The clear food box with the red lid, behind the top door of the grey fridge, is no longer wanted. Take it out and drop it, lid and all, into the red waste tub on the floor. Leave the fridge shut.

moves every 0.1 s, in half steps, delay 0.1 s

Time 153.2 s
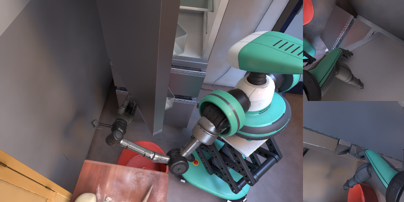C557 R602834451404486475472531591096t515488623i521606624m504606625r487607622l472604602e688761426 L479709391537462585507410457096t515512623i521394624m504393626r490391621l472395602e536748326

L582504544513520490500
L583506550513520490500
L579506555513520490500
L577508561510518490500
L576508565508516489500r500499500
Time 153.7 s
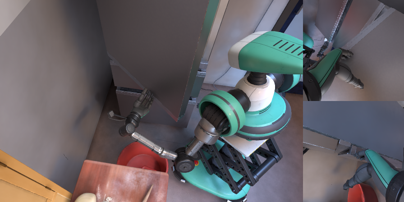C557 R602834451404486475472531591096t515488623i521606624m504606625r487607622l472604602e688761426 L502710404548448571489416446096t515512623i521394624m504393626r486394622l472395602e548757332

L574508568507514490500e535522529
L573506573506514489500r501498500e530520533
L569504575504514491500
L562504577503512490500r501500500
L556504578503510490500
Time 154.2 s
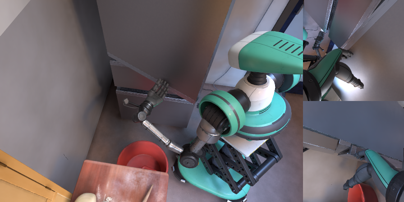C557 R602834451404486475472531591096t515488623i521606624m504606625r487607622l472604602e688761426 L520712421551440562475421444096t515512623i521394624m504394626r487393622l472395602e555762339

L554504581500510490500
L550504586499508492500e503510542
L545504589499506492500
L539504587498506493500
L534502581495504494500
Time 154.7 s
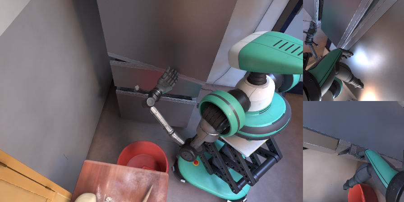C557 R602834451404486475472531591096t515488623i521606624m504606625r487607622l472604602e688761426 L533713442550435557465424445096t515512623i521395624m504394626r487393622l472395602e555764350

L524500571495502494500
L517498560496502495500e482496527
L513500550e473492512
L509500537497500498500e475492506
L503502525
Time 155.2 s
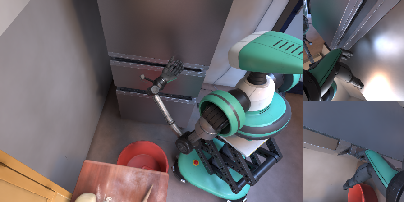C557 R602834452404486475472531591096t515488623i521606624m504606625r487607622l472604602e688761426 L538713457549435557461424448096t515512623i521394624m504394626r487393622l472395602e552763356

L502500517
L501500508
hold
L500498493500500500500
L499500479
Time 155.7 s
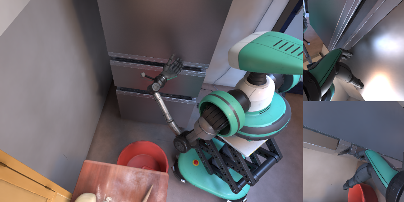C557 R602834451404486475472531591096t515488623i521606624m504606625r487607622l472604602e688761426 L539713461549435559460424449096t515512623i520396625m504394626r487393622l472395602e550762357

L499506454
L501512436
L504524428
L506532432
L508544443
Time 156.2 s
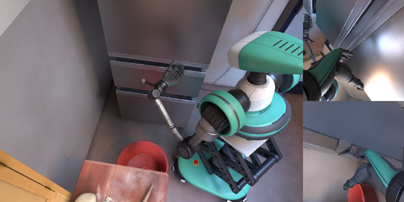C557 R602834451404486475472531591096t515488623i521606624m504606625r487607622l472604602e688761426 L539715450549435559460424449096t515512623i521394624m504394626r487393622l472395602e554763347

L512554451
L513560457e551498463
L512558461e547498468
L507538475
hold
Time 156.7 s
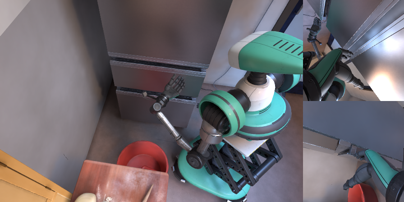C557 R602834451404486475472531591096t515488623i521606624m504606625r487607622l472604602e688761426 L542730436549435559460424449096t515512623i521394624m504394626r487393622l472395602e567763335

hold
hold
hold
hold
hold
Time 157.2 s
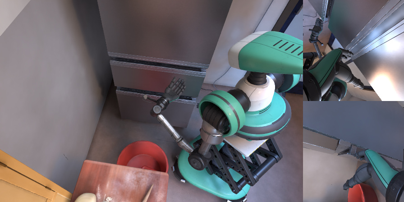C557 R602834451404486475472531591096t515488623i521606624m504606625r487607622l472604602e688761426 L542731436549435558460424449096t515512623i521394624m504393626r487393622l472395602e567763335

hold
hold
hold
hold
hold
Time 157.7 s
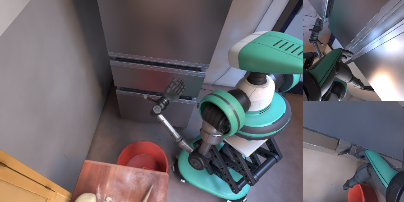C557 R602834451404486475472531591096t515488623i521606624m504606625r487607622l472604602e688761426 L542730436549435558460424449096t515512623i521394624m504393626r487393622l472395602e567763335

done
